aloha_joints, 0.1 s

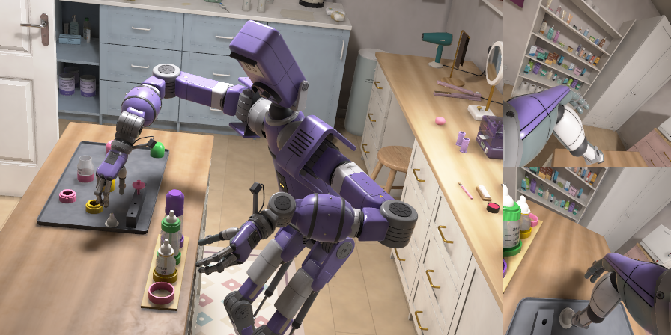R joints 122 57 -105 108 77 -45 24, 538 -164 117, 0 1 -100, 83 56 0, 70, tips 15 4 125, 24 89 126, 7 89 125, -10 40 66. L joints -28 80 53 132 24 -52 143, 512 380 257, 81 -41 -42, -45 -90 0, 80, tips 15 1 124, 24 -94 125, 6 -94 125, -10 -41 66. Torso joints 439. Base. Camera 1128 1507 1155, -48 -75 -46, -86 49 10
[-0.484, 1.388, 0.924, 2.307, 0.420, -0.902, 2.490, 0.84, 0.015, 0.001, 0.124, 0.024, -0.094, 0.125, 0.006, -0.094, 0.125, -0.010, -0.041, 0.066, 2.129, 0.987, -1.827, 1.882, 1.341, -0.788, 0.416, 0.73, 0.015, 0.004, 0.125, 0.024, 0.089, 0.126, 0.007, 0.089, 0.125, -0.010, 0.040, 0.066, 0.439, 0.000, 0.000, 0.000]

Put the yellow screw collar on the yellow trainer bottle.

[-0.481, 1.387, 0.931, 2.309, 0.427, -0.907, 2.484, 0.84, 0.015, 0.001, 0.124, 0.024, -0.095, 0.126, 0.006, -0.094, 0.125, -0.010, -0.040, 0.066, 2.116, 1.064, -1.866, 1.803, 1.456, -0.718, 0.186, 0.73, 0.015, 0.004, 0.125, 0.024, 0.090, 0.126, 0.006, 0.089, 0.125, -0.010, 0.040, 0.065, 0.437, 0.000, 0.000, 0.000]
